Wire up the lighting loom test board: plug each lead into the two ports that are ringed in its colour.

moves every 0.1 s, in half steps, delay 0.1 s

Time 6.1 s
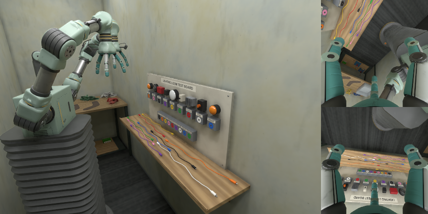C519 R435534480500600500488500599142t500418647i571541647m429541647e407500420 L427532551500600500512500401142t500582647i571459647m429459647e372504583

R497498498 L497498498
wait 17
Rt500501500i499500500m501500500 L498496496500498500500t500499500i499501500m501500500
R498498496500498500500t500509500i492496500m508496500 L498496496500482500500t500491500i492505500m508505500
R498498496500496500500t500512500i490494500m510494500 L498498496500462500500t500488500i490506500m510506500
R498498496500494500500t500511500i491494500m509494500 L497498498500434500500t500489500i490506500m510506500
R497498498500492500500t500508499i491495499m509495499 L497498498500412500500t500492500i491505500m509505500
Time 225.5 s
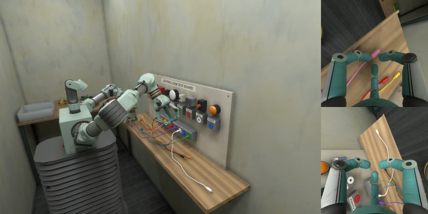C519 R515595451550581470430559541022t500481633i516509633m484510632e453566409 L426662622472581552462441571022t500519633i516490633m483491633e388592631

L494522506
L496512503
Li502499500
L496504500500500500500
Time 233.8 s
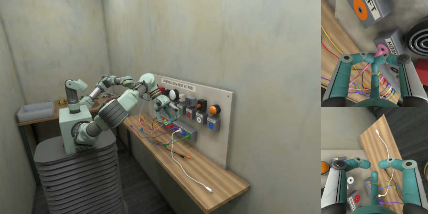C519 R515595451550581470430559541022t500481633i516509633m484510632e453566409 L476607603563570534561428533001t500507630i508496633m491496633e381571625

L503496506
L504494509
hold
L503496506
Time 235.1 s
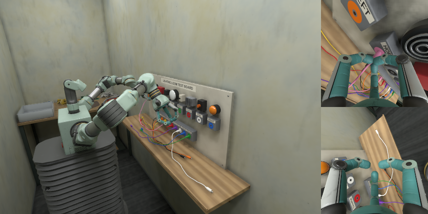C519 R515595451551581470431559541022t500481633i516509633m484510632e454566409 L478606605563570533562429533002t500505629i508493632m491494633e383572624

L491504500i488509492
L489504499
Lt500497498
hold
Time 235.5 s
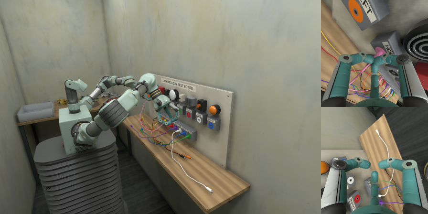C519 R516596451550581470430559541022t500481633i516509633m484510632e454566409 L478607605563570534561428533001t500506630i508496633m491496633e382572625

hold
hold
Lt500497498i490505492m511505492
Lt500503500i497501495m504501495
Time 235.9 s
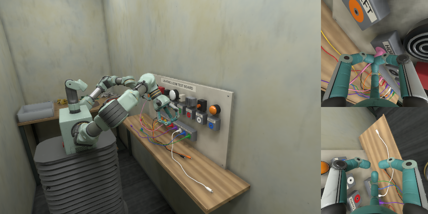C519 R515596451550581470430559541022t500481633i516509633m484510632e453566409 L478607605563570534561428533001t500507630i508496633m491496633e382572625

Lt500510503i505496499m496496499
Lt500512503i508494500m493494500
Lt500510503i509493501m492493501
Li506496501m494496501
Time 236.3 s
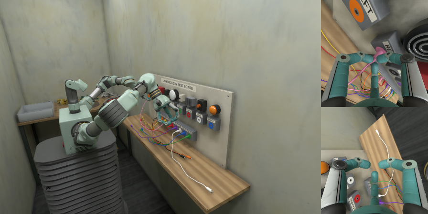C519 R515595451550581470430559541022t500481633i516509633m484510632e453566409 L477606604563570534561428533018t500518633i514492632m486492632e382572624

Li502499500m498499500
hold
L496498500
L494496499
L489492496
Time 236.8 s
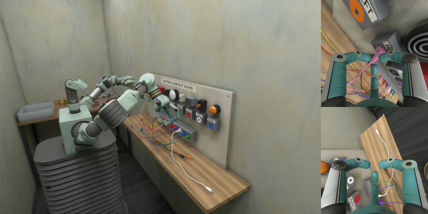C519 R515596451550581470430559541022t500481633i516509633m484510632e453566409 L477606604563570534561428533022t500519633i517490632m483491633e382572625

L482486492
L471478486
L462468482
L453466477500494500500
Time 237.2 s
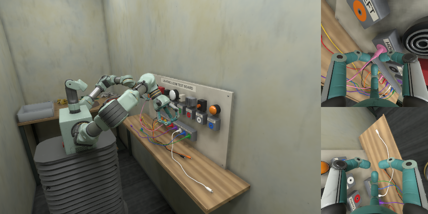C519 R515596451550581470430559541022t500481633i516509633m484510632e453566409 L473604602563570534561428533022t500519633i517490632m483491633e380569624

L445474475500488500500
L440492472499478502500
L438514473498470504500
L435528473497462505500
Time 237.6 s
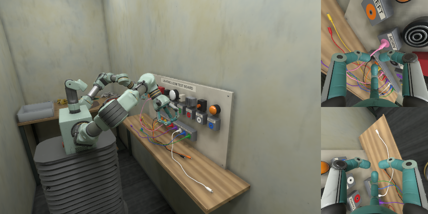C519 R515595451550581470431559541022t500481633i516509633m484510632e453566409 L465601598560570539558428538022t500519633i517490632m483491633e377565623

L433536472497458505500
L432536474497458505500
L430536473496458503500
L430536473496458503500
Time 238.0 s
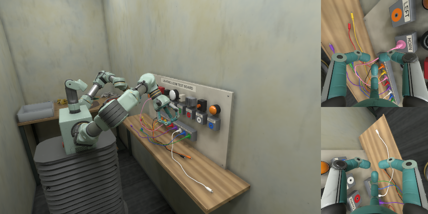C519 R515596451550581470430559541022t500481633i516509633m484510632e453566409 L452608593545572552547431555022t500519633i517490632m484491633e380559616

L430536473496458503500
L432536474495458504500
L432536474495458504500
L435538473495458504500
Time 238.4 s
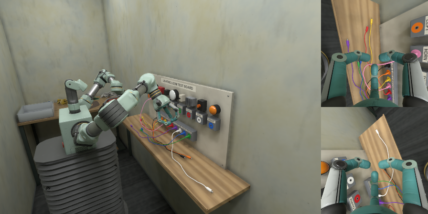C519 R515595451550581470430559541022t500481633i516509633m484510632e453566409 L439615589530574560532433567022t500519633i517490632m484491633e384557611

L436542476496458503500
L439548478495456502500
L445554479495456502500
L457562483495456502500
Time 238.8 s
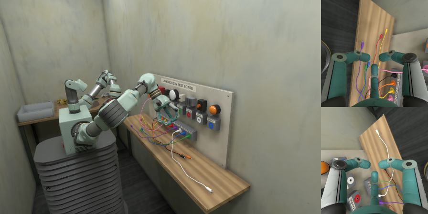C519 R515595451550581470430559541022t500481633i516509633m484510632e453566409 L428624584512576564514435575022t500519633i517490632m484491633e392560608

L471570491495458502500
L484576496496458500500
L494580499494458499500
L497580501494456499500
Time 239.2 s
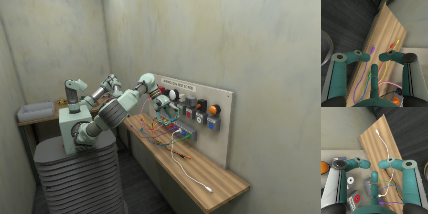C519 R515596451550581470430559541022t500481633i516509633m484510632e453566409 L424637583495578562494437578022t500519633i517490632m484491633e402570608

L499580502494456499500
L501580503496458500500
L503578504496462498500
L513566509496468498500
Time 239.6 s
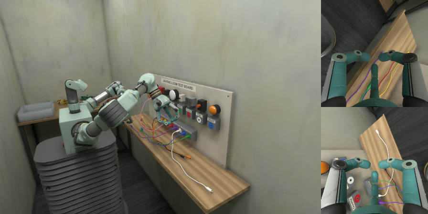C519 R515595451550581470430559541022t500481633i516509633m484510632e453566409 L424652583480580557474440575022t500519633i517490632m484491633e408585611

L527550517496474498500
L543532526498484499500
L553518532498492499500
L552506531
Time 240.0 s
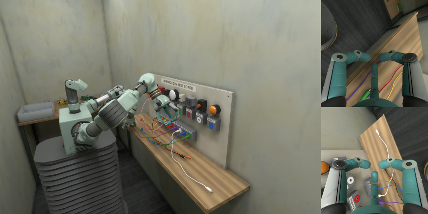C519 R515595451550581470430559541022t500481633i516509633m484510632e453566409 L431659587473581553464441572022t500519633i517490632m484491633e410591612

L539500524
L524498515
L511498508
L504498505
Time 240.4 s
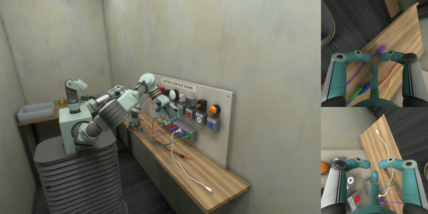C519 R515596451550581470430559541022t500481633i516509633m484510632e453566409 L437660590473581552464441572022t500519633i517490632m484491633e410591611

hold
hold
hold
L491498513491500495500
L484500525482500490500
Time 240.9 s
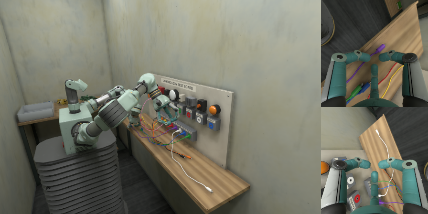C519 R515595451550581470430559541022t500481633i516509633m484510632e453566409 L437660590474581552464441573022t500519633i517490632m484491633e410591611

L476500539472500485500
L474502547467502482500
L475506546467502484500
L479512539473502487500
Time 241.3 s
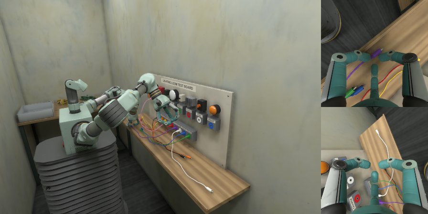C519 R515595451551581470430559541022t500481633i516509633m484510632e453566409 L434661598483592536459460582022t500519633i517490632m484491633e396596627

L487516525
L495518513
L505512507
L513506509500500500500
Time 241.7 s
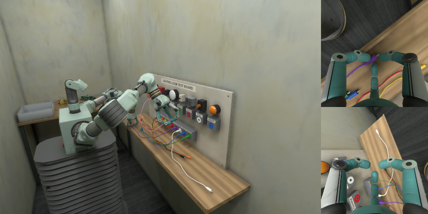C519 R515595451550581470430559541022t500481633i516509633m484510632e453566409 L433664601486594530459467585022t500519633i517491632m484491633e390600631

L523500513
L526498514
L523498513
L516498509
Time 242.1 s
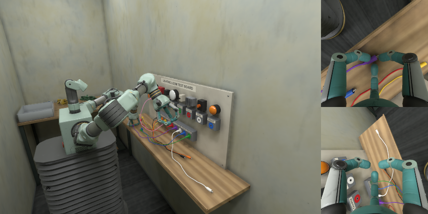C519 R515596451550581470430559541022t500481633i516509633m484510632e453566409 L437664603485594529459467585022t500519633i517491632m484491633e392600630

L507496499508500502500
L504496493517500507500
L501494485527500513500
L502494483533500516500
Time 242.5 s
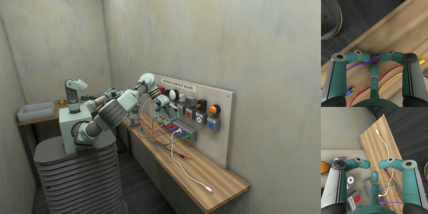C519 R515595451551581470431559541022t500481633i516509633m484510632e453566409 L438664603482591537460459582022t500519633i517491632m484491633e397597626

L503496481533500516500
L501502485527500513500
L501506489518500508500
L498510495
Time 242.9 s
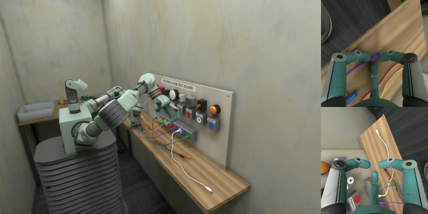C519 R516596451550581470430559541022t500481633i516509633m484510632e453566409 L439664600475581552464442573022t500519633i517491632m484491633e407594617

L496508498
hold
Lm500499500
Li501498501
Lm500498501
Lt500495500i497500502m504500501
Lt500494500i496501501m504501501
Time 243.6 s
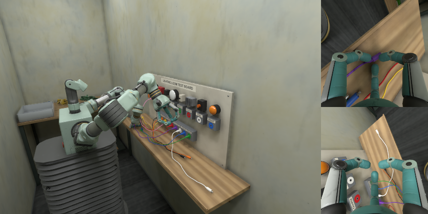C519 R515595451550581470430559541022t500481633i516509633m484510632e453566409 L439665600474581553464441573021t500519633i516492632m483492632e407594616

L494504499m505501500
L494506499t500495500i495502500m505502500
L494506499t500500499i495501500m505501500
Li495501500m505502500
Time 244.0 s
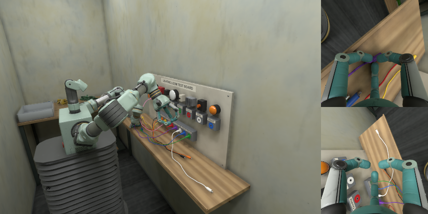C519 R515595451550581470430559541022t500481633i516509633m484510632e453566409 L439665599474581553464441573011t500514633i512494633m488494633e408594616

Li499499500m505502500
L495506502t500497499i496501497m505501497
Lt500496498i494501496m506501495
L495506502m505501496
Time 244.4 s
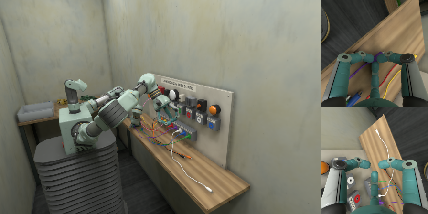C519 R515596451550581470430559541022t500481633i516509633m484510632e453566409 L439665599475581553465441573008t500514632i511496632m490496633e408594616

Li495501497
L496504503t500498500
L495498504
L495482504
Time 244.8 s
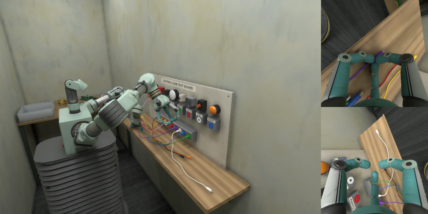C519 R515595451550581470430559541022t500481633i516509633m484510632e453566409 L439665599474581553465441573006t500512630i510497632m490496632e408594616

L496466503
L497452501i494502496m505502496
L496450498t500498499m506502496
L496464500t500497499i493503495m507503495
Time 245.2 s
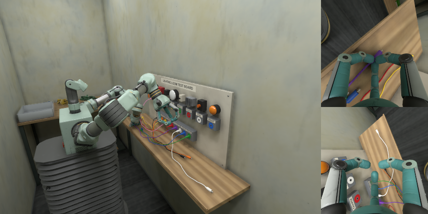C519 R515595451550581470430559541022t500481633i516509633m484510632e453566409 L439660599474581553465441573005t500511630i509496632m491496632e406589615

L497480501i492503495
Lt500497499i491503494m508503494
Lt500497499i490503494m509503494
Lt500497499i490504493m510504493
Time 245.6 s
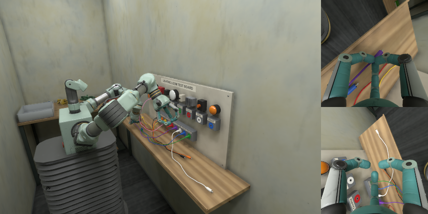C519 R515596451550581470430559541022t500481633i516509633m484510632e453566409 L439656599474581553465441573002t500508629i509497632m491497632e406587615

L496498500t500497499i489504493m511504493
L491498495500502500500i489504492m512504492
L484498487500504500500t500496498
L472496473500510500500i488505492
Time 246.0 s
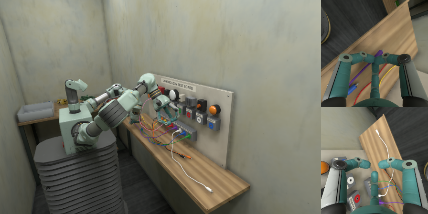C519 R515595451550581470430559541022t500481633i516509633m484510632e453566409 L438656599474581553465441573002t500508629i509497632m491497632e406587615

L461492458500514500500m512505492
L453482449502520501500
L451470444502524501500
L459450450504528502500
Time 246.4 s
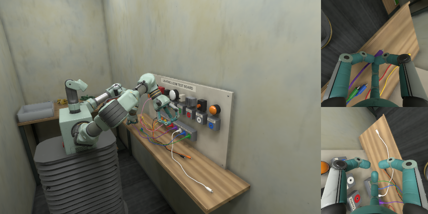C519 R515595451550581470430559541022t500481633i516509633m484510632e453566409 L432655592479580556472440575001t500508630i509497633m491497633e406585613

L472428460503532499500
L487404474503536499500
L498386483504540502500
L506374489504542502500
